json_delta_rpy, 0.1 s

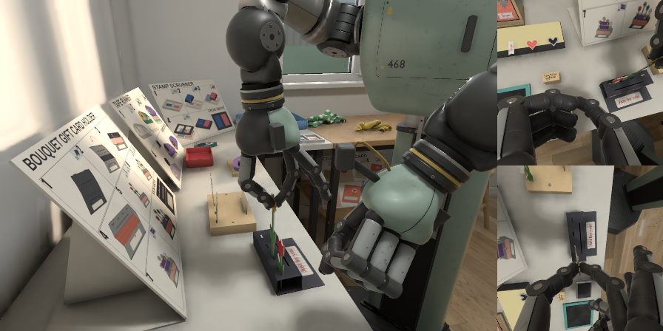R 493 -63 149, -12 5 -99, -89 44 13, 0, tips 0 -10 144, 23 85 142, 0 4 146, -23 78 145. L 526 67 118, 40 -43 -81, -73 -69 0, 0, tips 0 0 145, 23 -11 108, 0 -12 108, -23 -11 108. Base. Camera 788 216 355, -61 -71 -35, -75 66 -1

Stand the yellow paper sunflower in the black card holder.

{"right": {"position": {"x": -0.1, "y": 0.3, "z": -1.7}}}
